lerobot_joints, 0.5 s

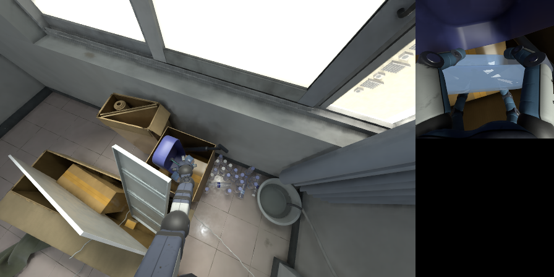R joints -31 20 38 -15 -39 87, 332 279 558, 15 33 -93, 73 -68 -12, 95, tips 0 -56 146, 56 0 146, 0 55 147, -56 0 146. Torso joints 340. Base. Head 34 66. Camera 249 34 1486, 34 23 -91, 56 -83 0
{"j1.pos": -30.7, "j2.pos": 20.0, "j3.pos": 37.9, "j4.pos": -15.3, "j5.pos": -39.2, "j6.pos": 86.6, "grip.pos": 63, "thumb_x.pos": 0.0, "thumb_y.pos": -55.8, "thumb_z.pos": 146.2, "index_x.pos": 55.7, "index_y.pos": -0.2, "index_z.pos": 146.3, "middle_x.pos": 0.1, "middle_y.pos": 55.5, "middle_z.pos": 146.5, "ring_x.pos": -56.1, "ring_y.pos": 0.4, "ring_z.pos": 146.3, "t1.pos": 340.0, "forward.pos": 0.0, "left.pos": 0.0, "turn_left.pos": 0.0, "pan.pos": 34.4, "tilt.pos": 65.8}

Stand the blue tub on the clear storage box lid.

{"j1.pos": -30.1, "j2.pos": 18.1, "j3.pos": 41.4, "j4.pos": -13.4, "j5.pos": -42.8, "j6.pos": 85.1, "grip.pos": 52, "thumb_x.pos": 0.0, "thumb_y.pos": -46.6, "thumb_z.pos": 146.3, "index_x.pos": 46.5, "index_y.pos": -0.2, "index_z.pos": 146.4, "middle_x.pos": 0.1, "middle_y.pos": 46.5, "middle_z.pos": 146.5, "ring_x.pos": -47.0, "ring_y.pos": 0.4, "ring_z.pos": 146.4, "t1.pos": 340.0, "forward.pos": -0.2, "left.pos": -0.1, "turn_left.pos": 0.0, "pan.pos": 34.3, "tilt.pos": 65.8}
